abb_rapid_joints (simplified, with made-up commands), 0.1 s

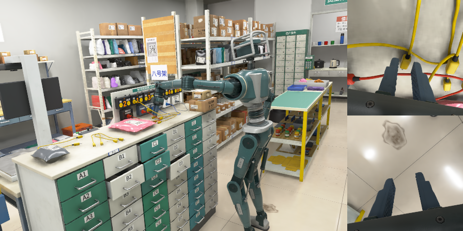R joints 2 56 -85 80 -164 25 -81, 93 -379 584, -1 -1 -100, 44 90 -1, 34. L joints 108 53 -116 71 85 -83 90, 555 474 1083, 8 31 -95, -96 29 1, 21. Torso joints 486. Base. Camera -747 1786 1515, 63 -74 -24, -77 -64 -6
T_ROB_R: MoveAbsJ [2.3,56.5,-85.3,79.7,-163.8,24.7,-81.1], v10, fine, tool0;
T_ROB_R: g_MoveTo 33.6;
T_ROB_L: MoveAbsJ [107.5,53.1,-115.6,71.1,84.6,-83.0,89.9], v10, fine, tool0;
T_ROB_L: g_MoveTo 21.2;
Set_torso [485.8];
Set_base [0.0,0.0,0.0];

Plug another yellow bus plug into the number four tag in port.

T_ROB_R: MoveAbsJ [2.3,56.5,-85.3,79.6,-163.8,24.6,-81.1], v10, fine, tool0;
T_ROB_L: MoveAbsJ [105.0,53.6,-114.6,68.4,86.7,-81.1,86.1], v150, fine, tool0;
